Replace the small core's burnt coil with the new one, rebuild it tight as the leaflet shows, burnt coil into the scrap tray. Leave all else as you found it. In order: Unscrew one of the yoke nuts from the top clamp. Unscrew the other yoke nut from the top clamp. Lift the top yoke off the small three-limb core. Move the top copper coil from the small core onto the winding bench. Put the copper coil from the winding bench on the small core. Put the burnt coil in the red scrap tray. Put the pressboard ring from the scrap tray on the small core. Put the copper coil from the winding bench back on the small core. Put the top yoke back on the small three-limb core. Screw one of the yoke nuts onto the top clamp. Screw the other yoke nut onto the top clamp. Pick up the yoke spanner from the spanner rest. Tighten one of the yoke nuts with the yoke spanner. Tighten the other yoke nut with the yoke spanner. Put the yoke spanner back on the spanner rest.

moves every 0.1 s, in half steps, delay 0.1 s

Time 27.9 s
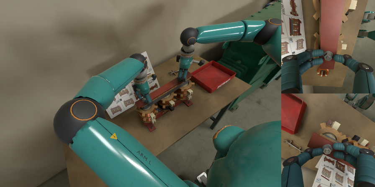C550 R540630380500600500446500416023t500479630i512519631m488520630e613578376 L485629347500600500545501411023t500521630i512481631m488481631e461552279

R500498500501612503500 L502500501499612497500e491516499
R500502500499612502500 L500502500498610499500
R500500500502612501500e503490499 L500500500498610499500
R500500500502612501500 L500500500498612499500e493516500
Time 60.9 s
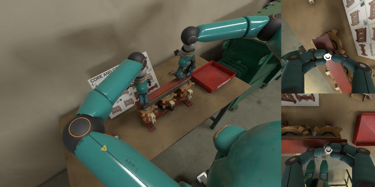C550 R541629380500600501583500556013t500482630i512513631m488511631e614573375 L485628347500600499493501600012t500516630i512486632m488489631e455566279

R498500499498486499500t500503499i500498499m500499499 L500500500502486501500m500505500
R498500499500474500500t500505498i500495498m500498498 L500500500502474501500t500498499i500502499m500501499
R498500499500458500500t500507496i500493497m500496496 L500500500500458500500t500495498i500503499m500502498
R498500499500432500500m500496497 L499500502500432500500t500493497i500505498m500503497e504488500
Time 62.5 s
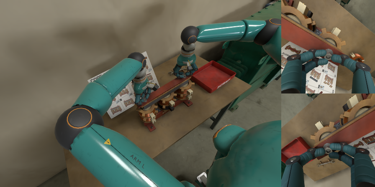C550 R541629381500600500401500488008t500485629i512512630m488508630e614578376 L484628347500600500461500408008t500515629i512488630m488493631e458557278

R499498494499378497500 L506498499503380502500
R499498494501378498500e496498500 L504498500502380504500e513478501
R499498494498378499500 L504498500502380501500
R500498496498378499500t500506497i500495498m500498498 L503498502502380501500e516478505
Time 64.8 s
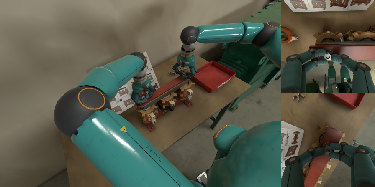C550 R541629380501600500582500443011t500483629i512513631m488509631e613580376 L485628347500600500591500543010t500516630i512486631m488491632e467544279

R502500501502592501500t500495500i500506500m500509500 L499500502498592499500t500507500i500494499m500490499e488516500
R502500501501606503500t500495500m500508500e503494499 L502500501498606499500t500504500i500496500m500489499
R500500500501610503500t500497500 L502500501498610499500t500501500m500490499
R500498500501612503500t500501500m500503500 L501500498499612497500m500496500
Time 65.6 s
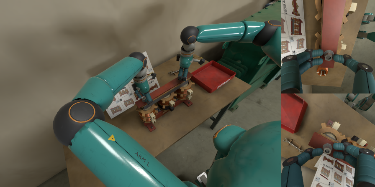C550 R541629380500600500448500415023t500479629i512519631m488519630e613579376 L485628347500600500547501412023t500520630i512481631m488481630e461552278

R500500500501610503500 L500500500498610499500
R500498500501610503500 L500500500499612497500e493514500
R500500500501612503500 L500500500499612497500
R500500500502612501500e500490500 L500500500498612499500
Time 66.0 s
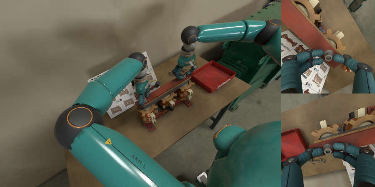C550 R541629380500600500402499480022t500480629i512519631m488519630e614578376 L485628347500600501468501405023t500520630i512481631m488481630e459556278

R500498500502612501500 L500500500498612499500
R501500498499612502500 L500502500498610499500e496512502
R500500500501610503500 L500498500498610499500
R500500500501610503500e501490498 L502498501498612499500
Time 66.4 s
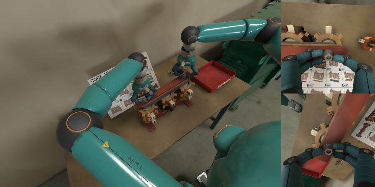C550 R541629380500600500419500559022t500480629i512519631m488519630e614577376 L485628347500600500409500459023t500520630i512481631m488481630e457559278

R500500500501612503500 L500502500498612499500
R500500500502612501500 L500500500498612499500
R500502500500612500500 L500502500498612499500e496512502
R500498500501612503500e498490499 L502500501499610497500
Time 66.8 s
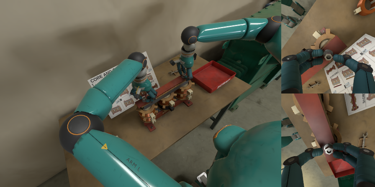C550 R541629380500600500488500599022t500480629i512519631m488519630e614575375 L485628347500600500408500539023t500520630i512481631m488481630e456563278

R502498501501612503500 L500500500498610499500
R500498500502610501500 L500498500498612499500
R498504499500610500500e498492499 L500502500498612499500e498514503
R498500499502590501500 L500500500498590499500
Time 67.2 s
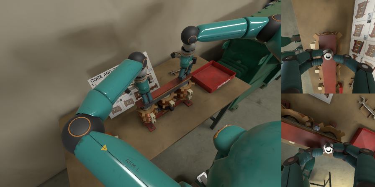C550 R541629380500600500564499577022t500480629i512519631m488519630e614574375 L485628347500600500466500594023t500520630i512481631m488481630e455565279

R500498500502548501500 L500498500500548500500
hold
R502500501500502500500
hold
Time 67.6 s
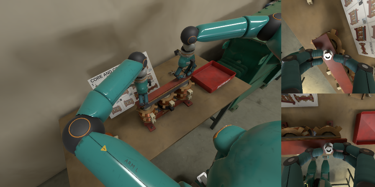C550 R541629380500600501585499553022t500480629i512519631m488519630e614573375 L485628347500600500497500600023t500520630i512481631m488481630e455567279

R500500500
R498500499500498500500t500505500i500495500m500495500 Lt500495500i500505500m500505500
R500500500500496500500 L500500500500498500500
R500500500500496500500i500495500m500495500 L500500500500496500500i500505500m500505500
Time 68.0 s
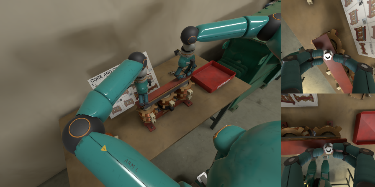C550 R541629380500600501585499553018t500482629i512517631m488517631e614573375 L485628347500600500497500600018t500518630i512483631m488483631e455567279

R500500500500496500500t500503500i500495500m500495500 L500500500500494500500t500497500i500505500m500505500
R500500500500494500500t500498500i500497500m500495500 L500500500500494500500t500502500i500505500m500505500
R500500500500492500500i500500499m500495500 L500500500500492500500i500500499m500505500
R500500500500490500500m500495500 L500500500500490500500m500505500
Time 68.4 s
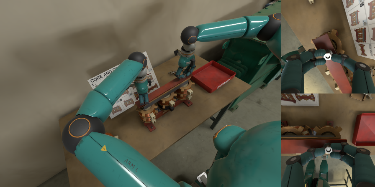C550 R541629380500600501583499556012t500484629i512514632m488511631e614573375 L485628347500600500492500600012t500517630i512487632m488489631e455566279

R498500499500488500500m500495500 L500500500500488500500m500505500
R498500499500478500500t500501500i500499500m500500499 L500500500500480500500t500498500i500501500m500501500
R498500499500462500500t500504499i500496499m500498499 L499500502500462500500t500496498i500504499m500502498e503492499
R498500499498438499500t500506497i500494498m500497497 L499500502500436500500t500493497i500505498m500503497
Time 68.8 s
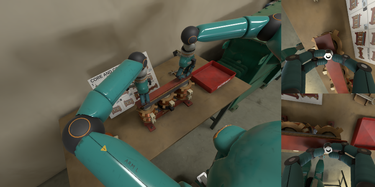C550 R541629380500600501574499567012t500483629i512515631m488508631e614573375 L485628347500600500479500598012t500517630i512486631m488491631e455566279

R500500500498408499500t500507497i500494497m500496497 L500500500502408501500t500495497
R499500502498388499500 L498500499502388501500e503486499
R497500501499380497500i500493497m500495498 L498500499501380503500t500496498
R498500499499378497500e497502501 L499498497501378503500i500504498e505482499
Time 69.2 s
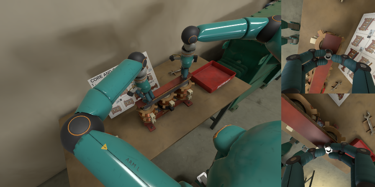C550 R541629380500600500514500599008t500486628i512514631m488508630e615575375 L485628347500600500421500561009t500516629i512487630m488492630e456564278

R497498498498378499500 L501498498502380501500t500495498i500505498
R497500498498378499500t500505498 L501500498502380501500t500494497m500503499e505484499
R495500497498378499500 L502500497502380501500
R496500495498380499500 L502498497502380501500e507480500
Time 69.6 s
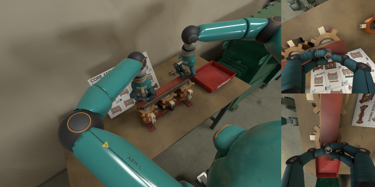C550 R541629380500600500440500580008t500486629i512513631m488507630e615576376 L484628347500600500401500488009t500516629i512488630m488492630e457561278

R496500495499380497500 L504498498502380501500m500502499
R497500493499378497500 L504498498502378501500
R497500493499378497500e496502500 L504498498502378501500e511480502
R498500492498378499500 L506498499501380503500
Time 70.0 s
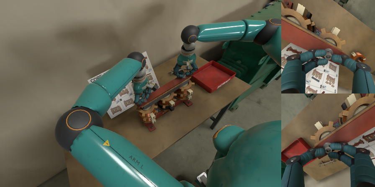C550 R541629381500600500400500492008t500485629i512513631m488507630e614578376 L484628347501600500457500410009t500516629i512488630m488493630e458558278

R500500493498378499500 L506498499501380503500e513476501
R500500493498378496500 L506498501503380502500
R500500493499378497500 L506498501503380502500
R501500494499378497500 L506498501503380502500e515476502
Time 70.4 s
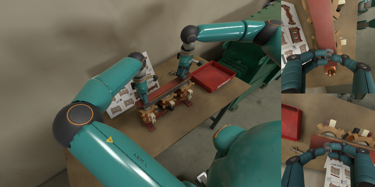C550 R540629380500600499444500417008t500485629i512512631m488507631e614579376 L484628346500600500543500410009t500516629i512488630m488492630e460553278

R503500495499378497500 L505498503502380501500
R502500497499380497500 L505498503502378501500
R502500497499380497500e500500500 L502498504502378501500e519476507
R502500497499380497500 L502498504501380503500
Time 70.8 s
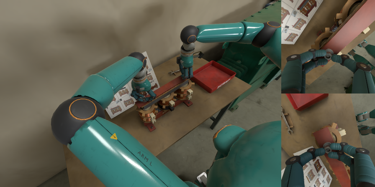C550 R540629380500600500529500404008t500485629i512512631m488507631e613580376 L484628346500600500597500477009t500516629i512488631m488492630e462549278

R503500499499378497500 L501498506501380503500
R503500499499400497500 L500496504503402502500i500506497e517480506
R501496498498448499500 L500494504502448501500
R500496500500486500500
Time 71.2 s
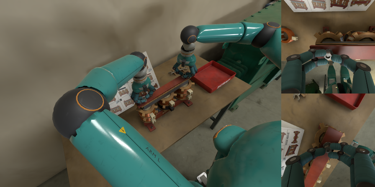C550 R541628380501600500587499451008t500485629i512512631m488507631e613581376 L485628346500600500586500551009t500515629i512487631m488492630e466544279

L498496503500498500500
Rt500504498i500496498m500498498 Lt500497498i500504497m500500501
R502498501
hold
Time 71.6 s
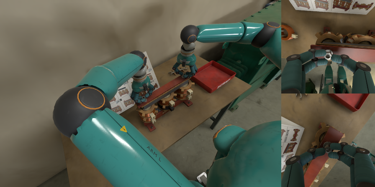C550 R540628380501600500588500453008t500485629i512513631m488507631e613581376 L485627347500600500585500553009t500515629i512487631m488492630e467544279

Rm500497498 Li500505497m500501499
R498500499500502500500 L500500500500502500500
R493494496500512500500 L502494501500514500500
R486486492500526500500 L505486503500530500500
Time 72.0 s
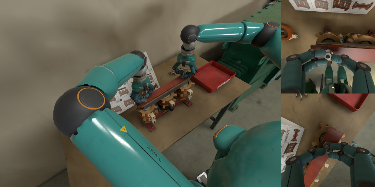C550 R540628380501600500588500452008t500485629i512513631m488507630e613580376 L485627347500600500586500552009t500515629i512487630m488492630e467544279

R478488486500548500500e479486496 L510488506500552500500
R470496479501562503500 L512496507498574499500
R471502482501556503500 L514500508498586499500e496516510
R481504489500540500500t500505498i500495497 L514500508498588499500t500496498e499512509
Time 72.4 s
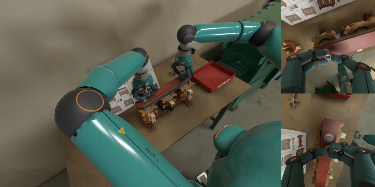C550 R535626376500600500565500424008t500485629i512513631m488507630e609578375 L487625348500600500599500510009t500515629i512487630m488492630e466545280

R490510494500522500500t500504498 L515500509498588499500i500506496m500502499e496516507
R497520498500510500500i500496497 L515502509499588497500t500495498e496516507
R500524500 L514500508499586497500t500494498i500508496m500504499
R500520500 L514498508500582500500m500503499
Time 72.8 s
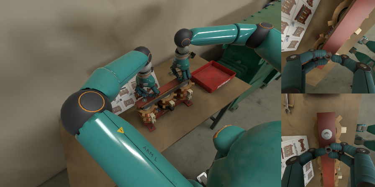C550 R533629376501600500553500415008t500485629i512513631m488507630e606580375 L490625350500600500585500448008t500515628i512487630m488492630e466549282

R501518498 L513506506498568499500
L509504505498548499500
L503510502500526500500t500496499i500507496m500502500
Rt500505498i500494497m500496498 L502518501500510500500t500497499m500501500
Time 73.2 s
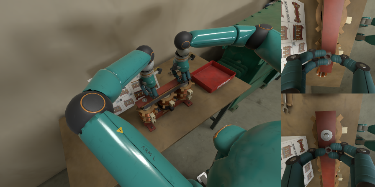C550 R533631375500600500553500415008t500485629i512513631m488507630e606581375 L492625351500600500555500416008t500515629i512487630m488492630e465552283

Rt500506498 L500524500
L500524500500500500500
L500516500
hold
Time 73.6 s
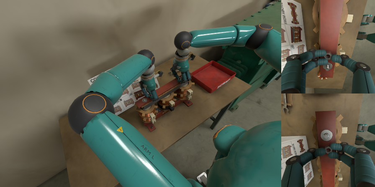C550 R533631375500600500553500415008t500485629i512513631m488507630e606581375 L492630351500600500553500415008t500515629i512487630m488492631e465554284

hold
Rt500503499i500496499m500497499 Lt500498499i500504498
Rt500501500i500499500m500499500 Lt500499500i500501500m500501500
Rt500499500i500501500m500501500 Lt500501500i500499500m500498500
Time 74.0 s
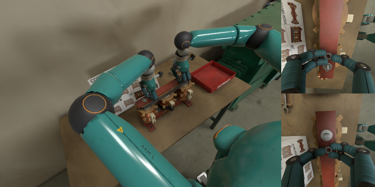C550 R533631375500600500553500415008t500485629i512513631m488507630e606581375 L492630351500600500553500415009t500516629i512487630m488492631e465554284

Rt500497500i500503500m500503500 Lt500503500i500497500m500497500
Rt500496500i500504500m500505500 Lt500504500i500496500m500495500
Rt500492501i500508500m500512500 Lt500508501i500492500m500489500
Rt500492500i500512500m500517500 Lt500511501i500488501m500483500
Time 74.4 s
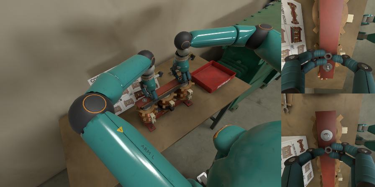C550 R533631375501600500553500415014t500482629i512516630m488510630e606581375 L492630351500600500553500415014t500518629i512485630m488489630e464554284

Rt500492500i500512500m500517500 Lt500511501i500488501m500484500
Rt500494501i500509500m500513500 Lt500509501i500490500m500493500
Rt500496501i500502500m500502500 Lt500505500m500499500
R499490502t500497501i500497500m500497500 L497492501500502500500t500497500i500496501m500502501
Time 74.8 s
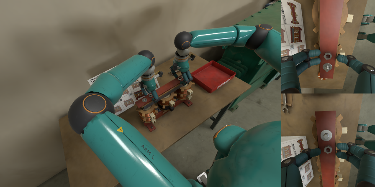C550 R533631375501600500553500415037t500474629i512528631m488528630e606581375 L492630351500600500553500415039t500530630i512473630m488475630e465554284

R499470502500502500500i500495500 L499468502500506500500t500494500i500504501e504482493
R498460499500516500500t500502500 L500456500501524498500i500506500m500502500e504478490
R498466496498546499500t500504500 L503470499499558497500
R497478498498568496500 L502488501498586496500i500503500
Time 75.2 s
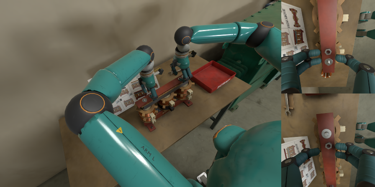C550 R533625375501600500545499411034t500473630i512523630m488524630e606579375 L492624351500600501541501409032t500525630i512475631m488477631e465552283

R496486500496576495500 L501496503498598496500
R496490500498570496500e490486496 L501494503500600496500e493514500
R497490498498556499500 L502494501500600496500
R499492497498538499500 L503494499499600497500
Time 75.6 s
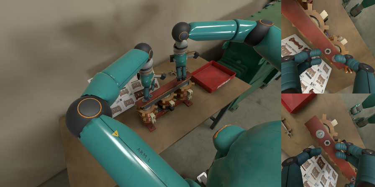C550 R532622375503600496494497400031t500475630i512523630m488524630e603576374 L492623352502600500471501404030t500524630i512477631m488477631e463555283

L502498501498600496500e497516505
L501496503498600496500
R499500502500500500500 L502494501499600494500
L502494501500600496500e500512507
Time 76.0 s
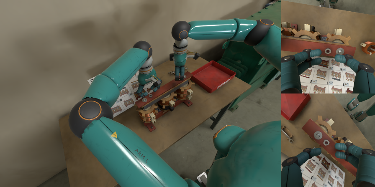C550 R532622375503600495483496402031t500476630i512523630m488524630e603576374 L493622352504600498414502449030t500524630i512477631m488477631e462558284

L502496501499598497500
L503496502499586497500
L502498501499568497500
L500498500499546497500e502500504
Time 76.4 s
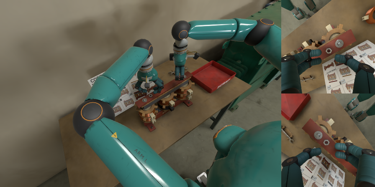C550 R532621375503600495482496402031t500476630i512523630m488524630e603575374 L493621352503600496401504513030t500524630i512477631m488477631e462561285

L500500500498522499500
hold
hold
L500500500
